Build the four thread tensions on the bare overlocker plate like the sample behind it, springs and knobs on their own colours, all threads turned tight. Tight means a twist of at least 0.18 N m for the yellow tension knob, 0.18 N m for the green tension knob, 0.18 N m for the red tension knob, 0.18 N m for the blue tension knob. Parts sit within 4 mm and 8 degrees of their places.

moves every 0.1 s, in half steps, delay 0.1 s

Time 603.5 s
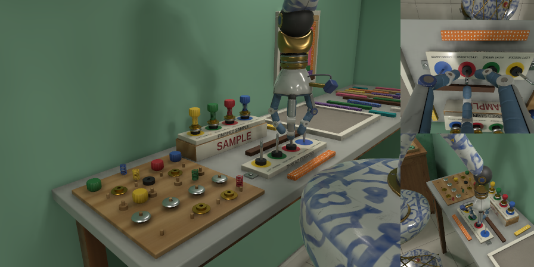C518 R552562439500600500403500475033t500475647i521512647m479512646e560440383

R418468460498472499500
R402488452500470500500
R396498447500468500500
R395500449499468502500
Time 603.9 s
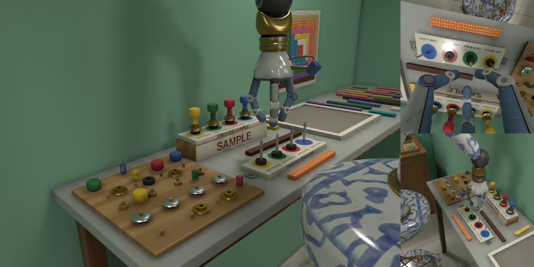C518 R537554432501600500409501458033t500475647i521512647m479512646e558437375

R395500449499470502500
R395500449499470502500
R394500446500468500500e457512486
R395500449500468500500e454514486
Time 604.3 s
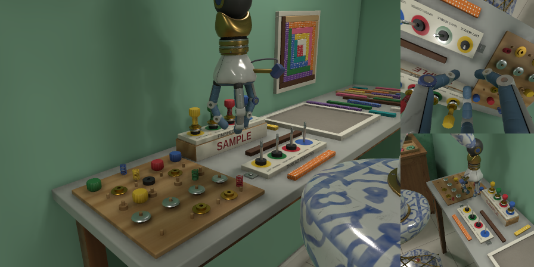C518 R515554421501600500421501439033t500475647i521512647m479512646e551438372

R393500448499470502500e454518489
R396502447499470502500
R396506447499470502500
R397514449499470502500
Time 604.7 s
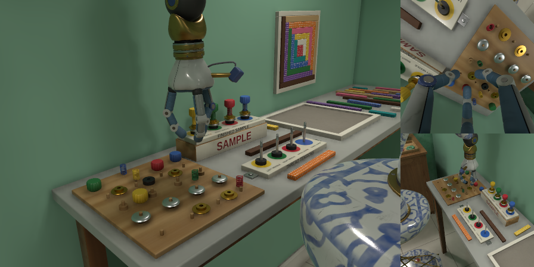C518 R492554411501600500436501423033t500475647i521512647m479512646e542441370

R412540459502472501500
R433560467502474501500
R460556481499482502500
R484538494
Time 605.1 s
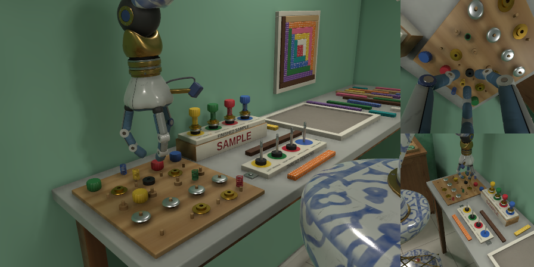C518 R474561401501600501453501412033t500475647i521512647m479512646e530449370

R498518499
hold
hold
hold
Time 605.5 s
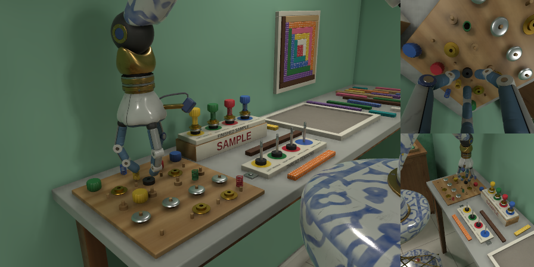C518 R472566400501600500456500410033t500475647i521512647m479512646e527452372

hold
hold
R500508500
R500518500
R500526500
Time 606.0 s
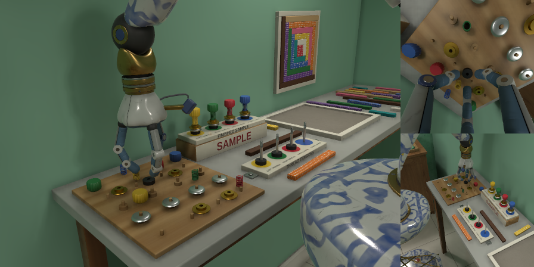C518 R472567400500600500456500410033t500475647i521512647m479512646e527452372

R500526500
R500522500
R500514500t500503500i497498500m502499500
R500508500t500509500i492495500m507496500
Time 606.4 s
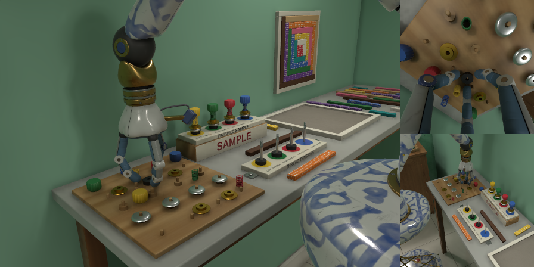C518 R472572400501600500456500410033t500476647i521512647m479512646e525455373

R500504500t500502499i497498499m502499499
Rt500505498i493496497m507496497
Rt500508496i489494494m511494495
Rt500509497i488494495
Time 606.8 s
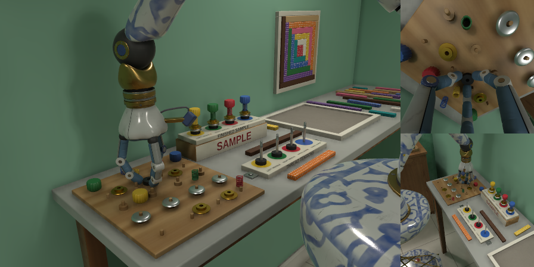C518 R472573400500600500456500410021t500481646i516509646m484509645e525455373

hold
Rm510495496
R500496500
R502488501i490494495
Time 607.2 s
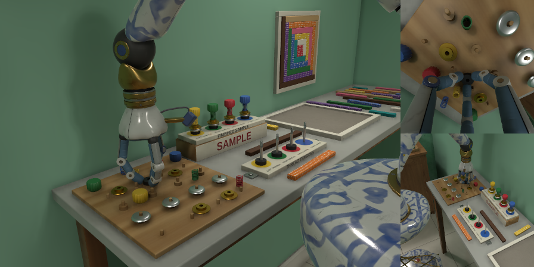C518 R472573401500600500456500410019t500483646i515509646m485508646e525455373

R513474506500504500500
R526462515500510500500
R551456529500518500500
R574456540500522500500
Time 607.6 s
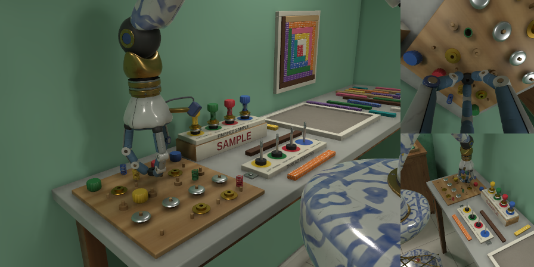C518 R475567403500600500452500412019t500483646i516509646m485508646e528452373

R591456548500524500500e555458496
R594458550500524500500
R594470550499524497500
R594482553499524497500
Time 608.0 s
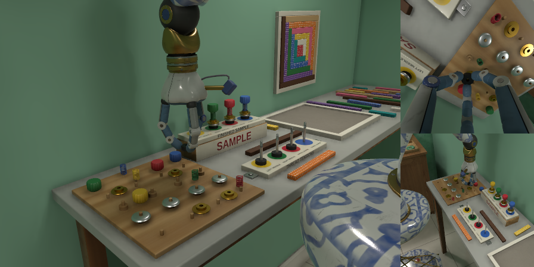C518 R494559412499600500438500422019t500483646i516509646m485508646e539444372

R594492553498524499500
R594496550500524500500
R594498550501526498500
R593500552501526498500
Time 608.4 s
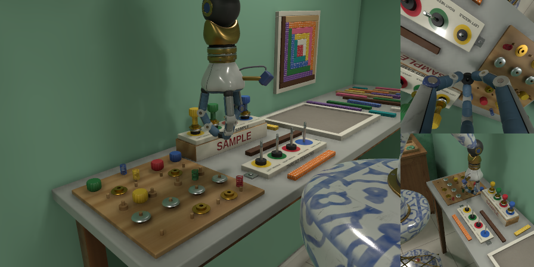C518 R513557423500600500425500434019t500483646i516509646m485508646e549440374

R593500552500524500500
R596500551500524500500
R594500550499524497500
R594500550499524497500
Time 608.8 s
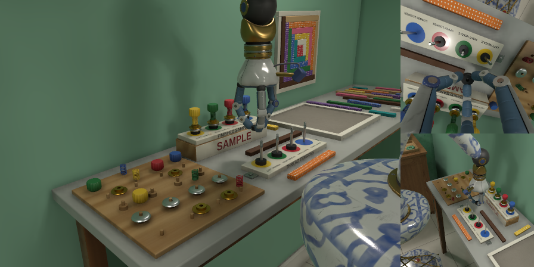C518 R533557433500600500414500449019t500483646i516509646m485508646e556439378

R593498552501524498500e521506523
R593498552500524500500m511496495e519506525
R589500550500524500500
R583500545501524498500
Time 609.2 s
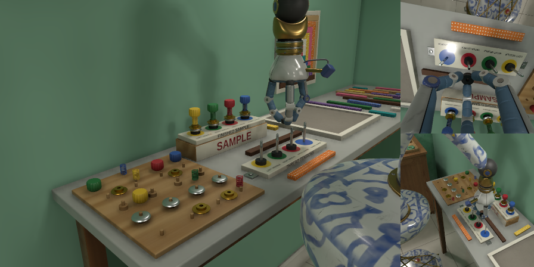C518 R555557445500600499406500466019t500483646i516508646m485509646e562440385

R561500531501518498500
R534500518501512498500
R514500507
hold
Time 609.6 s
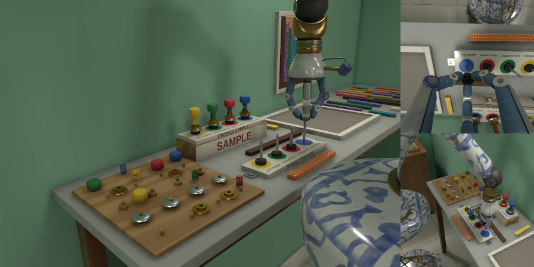C518 R563557450500600499403500475019t500483646i516508646m485509646e565442388

hold
Ri489496495m510494495
hold
R499504502
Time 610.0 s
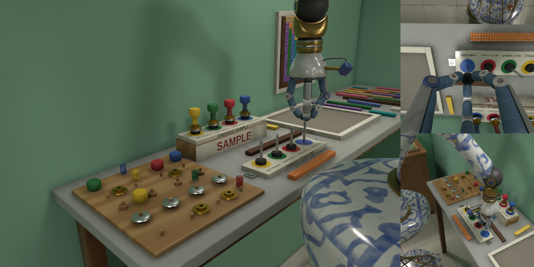C518 R564557450501600500403501475019t500483646i515509646m485508646e565442388

R499508502
R499508502
R500506500i490494495m511496494
R501506498
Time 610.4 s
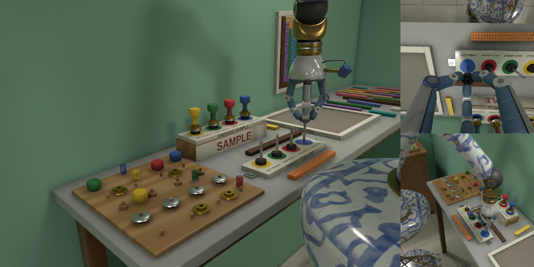C518 R563558450501600500403501475019t500483646i515509646m485508646e564442389

R501506498
R500504500
R500504500
hold
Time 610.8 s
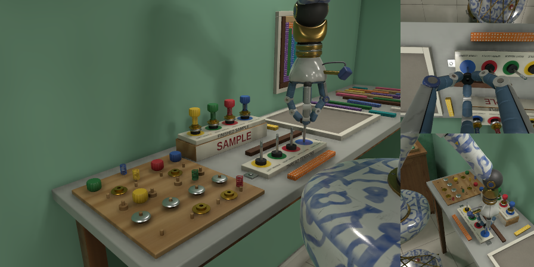C518 R564559450501600500403501475019t500483646i516509646m485509645e564443389

hold
hold
R500514500
R500532500
R500544500
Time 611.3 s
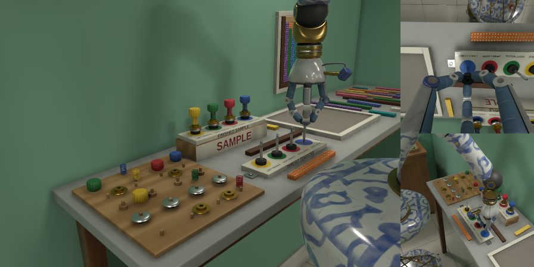C518 R564561450501600500403501475019t500483646i516509646m485509645e564443390

R500548500
R500540500
R500530500t500505498i492496497m508497497
R500516500t500502499i497499499m503499499
